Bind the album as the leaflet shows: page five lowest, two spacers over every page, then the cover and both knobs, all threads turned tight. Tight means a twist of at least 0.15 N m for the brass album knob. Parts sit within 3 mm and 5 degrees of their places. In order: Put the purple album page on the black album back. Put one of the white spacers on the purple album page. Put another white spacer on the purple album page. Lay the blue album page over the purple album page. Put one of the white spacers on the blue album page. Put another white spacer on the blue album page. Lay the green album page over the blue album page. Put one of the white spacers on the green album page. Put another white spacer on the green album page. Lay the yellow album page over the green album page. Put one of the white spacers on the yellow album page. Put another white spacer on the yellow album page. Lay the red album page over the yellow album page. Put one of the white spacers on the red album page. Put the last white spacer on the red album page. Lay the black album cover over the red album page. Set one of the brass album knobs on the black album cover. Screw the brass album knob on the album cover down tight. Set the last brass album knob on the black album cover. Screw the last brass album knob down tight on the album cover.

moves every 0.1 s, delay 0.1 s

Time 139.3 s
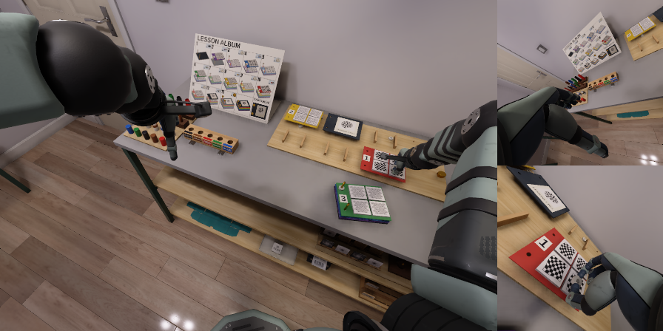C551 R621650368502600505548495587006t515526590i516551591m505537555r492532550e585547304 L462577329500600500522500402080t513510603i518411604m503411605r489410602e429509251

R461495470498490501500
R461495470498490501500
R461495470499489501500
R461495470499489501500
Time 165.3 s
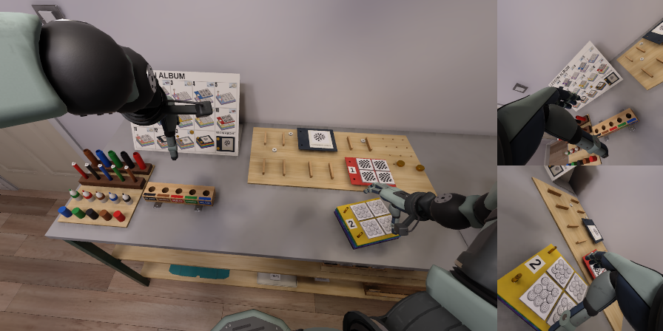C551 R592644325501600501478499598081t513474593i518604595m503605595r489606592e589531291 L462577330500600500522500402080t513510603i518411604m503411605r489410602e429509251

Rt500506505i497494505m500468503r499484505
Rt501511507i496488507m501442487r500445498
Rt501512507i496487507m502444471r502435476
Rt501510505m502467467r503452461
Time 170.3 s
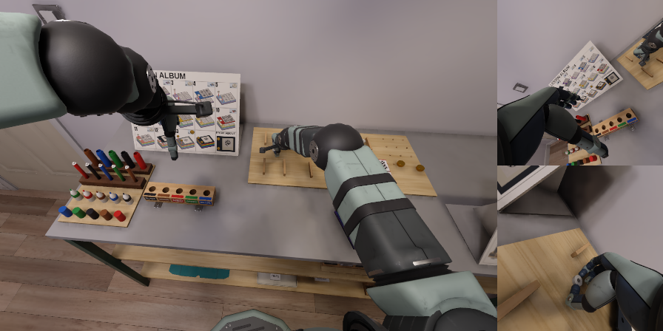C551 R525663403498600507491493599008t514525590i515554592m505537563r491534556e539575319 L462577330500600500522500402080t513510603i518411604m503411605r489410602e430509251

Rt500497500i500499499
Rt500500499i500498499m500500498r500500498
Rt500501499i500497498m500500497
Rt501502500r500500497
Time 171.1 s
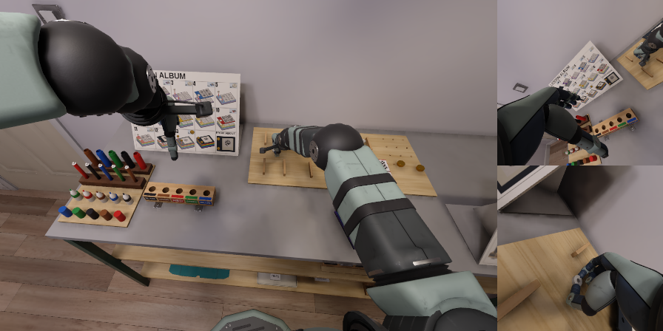C551 R525663403498600507491493599006t514525589i515551591m505537558r491534552e539575319 L462577329500600501522500402080t513510603i518411604m503411605r489410602e430509251

Rm500500498r500499499
Rt500501500
Ri500496499r500499499
Rr500499499
hold
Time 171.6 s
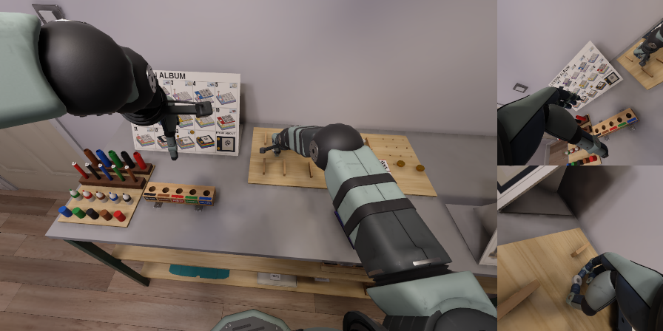C551 R525663403498600507491493599006t514525589i515551591m505537556r491533550e539575319 L462577329500600500522500402080t513510603i518411604m503411605r489410602e430509251

Rr500499499
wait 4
R499498499i500497499
R499493499
R500486499
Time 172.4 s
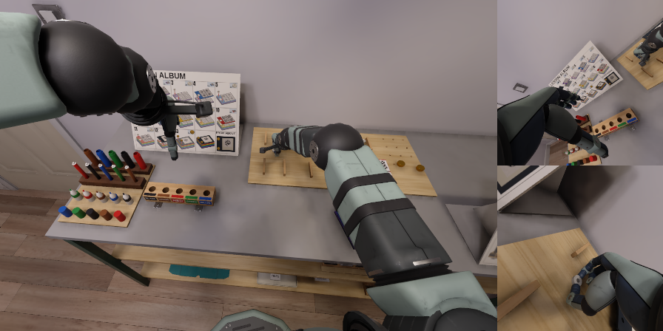C551 R525663402498600507491493599006t514525590i515551592m505537556r491532549e539573318 L462577329500600500522500402080t513510603i518411604m503411605r489410602e430509251

R501480497
R506477490
R512478482500499500500
R519484471
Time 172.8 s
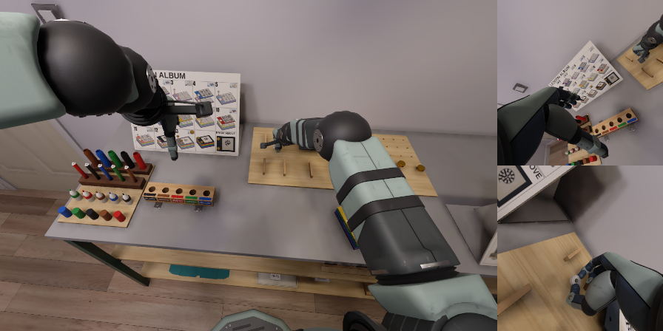C552 R527654400498600507491493599006t514525590i515551592m505537556r491532549e541561317 L462577329500600500522500402080t513510603i518411604m503411605r489410602e430509250

R525492462499498500500
R529495458499498499500
R529495457499498499500
R529495457499497500500
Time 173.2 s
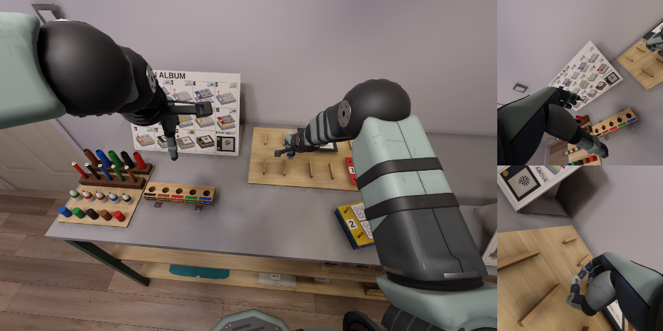C551 R538651384499600506488493599006t514525590i515551592m505537556r491532549e547547313 L462577329500600500522500402080t513510603i518411604m503411605r489410602e429509250

R529496457498497500500
R528496457498498500500
R528495457499498500500
R528495458499497500500
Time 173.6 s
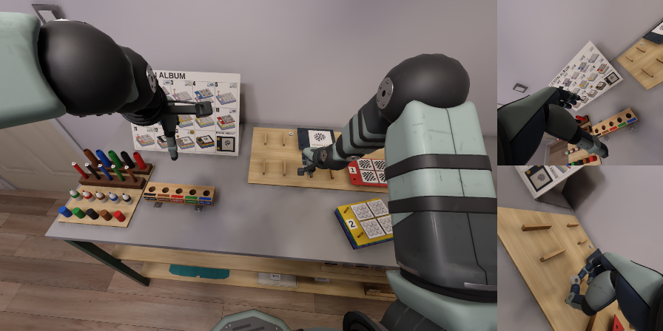C551 R553649363499600505484495599005t514525590i515550591m505537556r491532549e557538309 L462577329500600500522500402080t513510603i518411604m503411605r489410602e429509251

R528495458499497500500
R529496458499498500500
R528497458499498500500
R525497461499498500500
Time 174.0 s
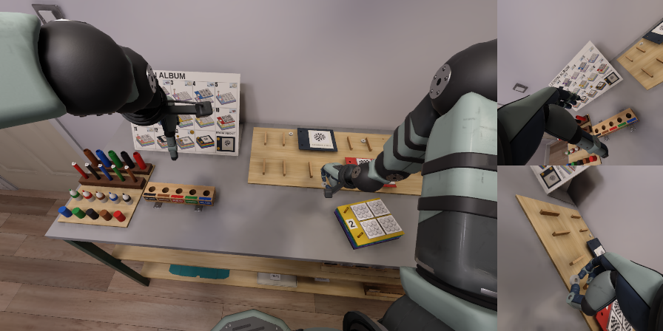C551 R564648347499600503481496598005t514525590i515550591m505537556r491532549e571534303 L462577329500600500522500402080t513510603i518411604m503411605r489410602e429509251

R523498465499498499500
R518499472499498499500
R513499479
R507499488
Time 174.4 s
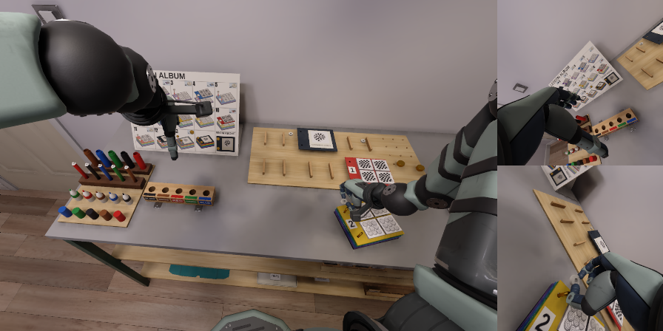C551 R573647333500600502478498598005t514525590i515550591m505537556r491532549e581533299 L462577330500600500522500402080t513510603i518411604m503411605r489410602e429509251

hold
hold
hold
R498500499495499494500
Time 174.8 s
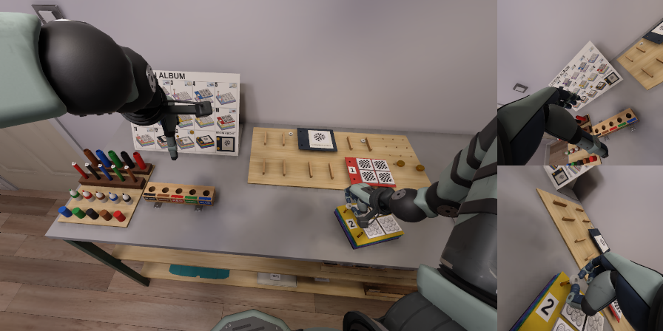C551 R575647331500600502478498598005t514525590i515550591m505537556r491532549e581533298 L462577330500600500522500402080t513510603i518411604m503411605r489410602e429509251

R497500498491499489500
R496501499494500491500
R498504499
R501506498
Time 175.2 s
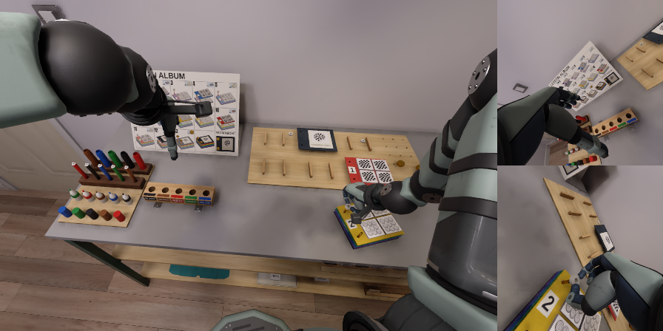C551 R574648331511599494478509597005t514525590i515550591m505537556r491532549e571531302 L462577330500600500522500402080t513510603i518411604m503411605r489410602e430509251

R501507499
R500507499
R500506499
R499506499
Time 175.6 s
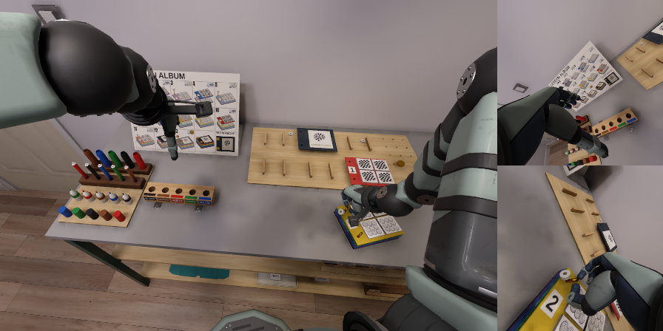C551 R574652331511599494478508597004t514526589i515549591m505537556r491532549e571534304 L462577329500600500522500402080t513510603i518411604m503411605r489410602e429509251

R499505499
R500503499
hold
R499499499
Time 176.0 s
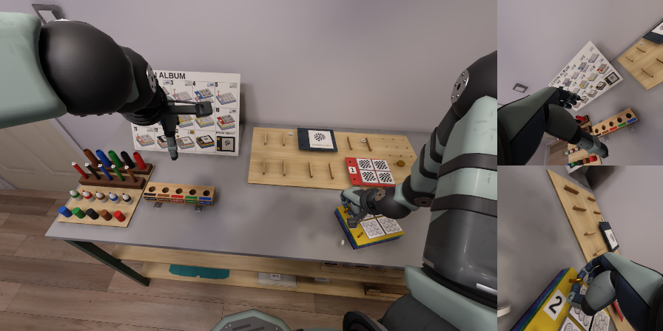C551 R575654331511599494478508597004t514526589i515548591m505537556r491532549e572536304 L462577329500600500522500402080t513510603i518411604m503411605r489410602e429509251

hold
hold
hold
R500503499
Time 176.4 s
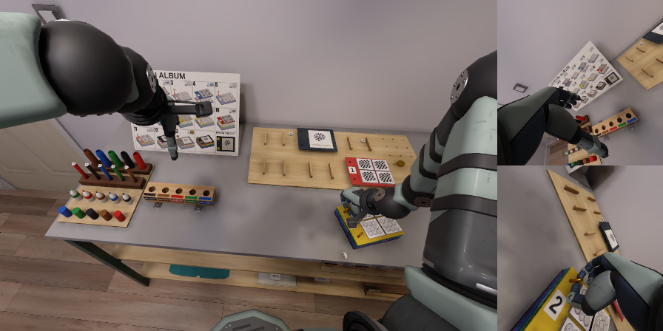C551 R574654331511599494478508597004t514526589i515548591m505537556r491532549e572536304 L462577329500600500522500402080t513510603i518411604m503411605r489410602e429509251

R500506499
R499507499
R499506499
R500503499
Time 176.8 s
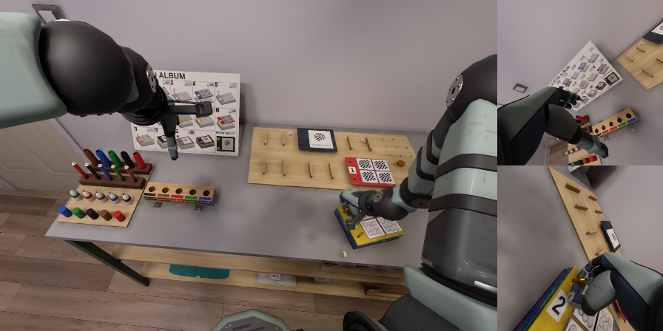C551 R574656331511599494478508597004t514526589i515548591m505537556r491532549e572539306 L462577329500600500522500402080t513510603i518411604m503411605r489410602e429509251

hold
hold
Rt500497501i499509502m500500504r500502506
Rt500494502i498514502
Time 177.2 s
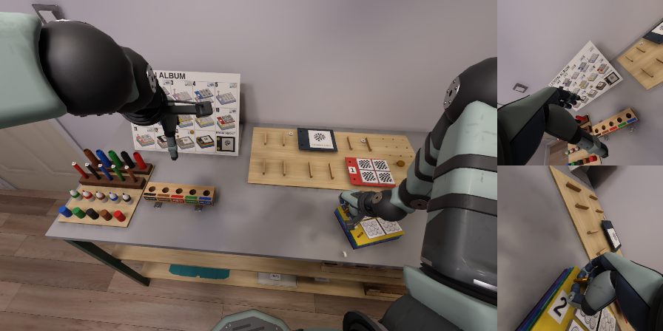C551 R574657331511599494478508597005t514526590i515549590m505536557r492532550e573539306 L462577329500600500522500402080t513510603i518411604m503411605r489410602e429509251

Rt500494501i498515502
Ri498513502m500500504r500501502
Ri499510502m500500503
hold
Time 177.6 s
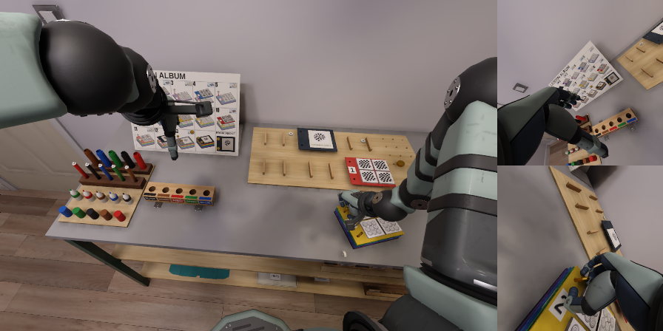C551 R574657331511599494478508597017t514520591i514561590m505536562r491534555e573539306 L462577330500600500522500402080t513510603i518411604m503411605r489410602e429509251

Ri499506502
Ri499504502
hold
Ri499502503
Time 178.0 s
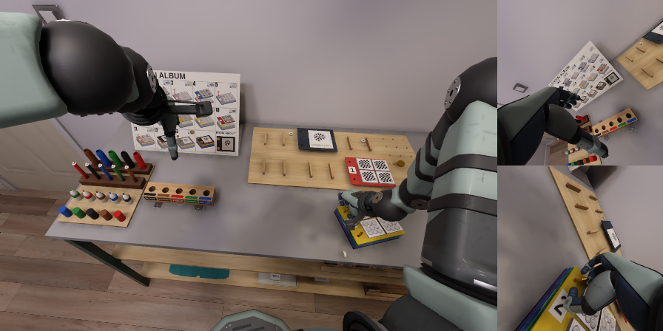C551 R574657332511599494478508597018t514519591i514563591m505537562r491534555e573539306 L462577330500600500522500402080t513510603i518411604m503411605r489410602e429509251

Ri500501502
Rt499499500i499502502
R500495498t499498500i499502502
R500486498i500501502
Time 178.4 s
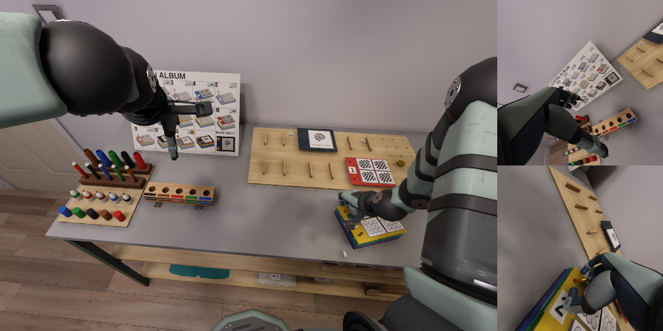C551 R574656331511599494478508597019t514519591i513564593m505537562r491534555e572538306 L462577330500600500522500402080t513510603i518411604m503411605r489410602e429509251

R499476499i500499500
R499469499i500497499
R499467499i500497498
R499470499
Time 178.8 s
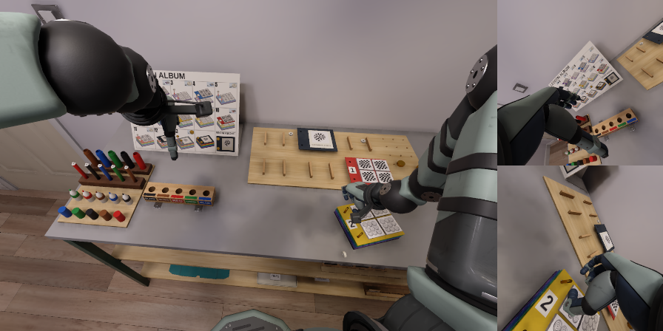C551 R574642331511599494478508597019t513517591i514562592m505537562r491534555e569527299 L462577329500600500522500402080t513510603i518411604m503411605r489410602e429509251

R499474499i500499499
R500479499
R500486500
hold
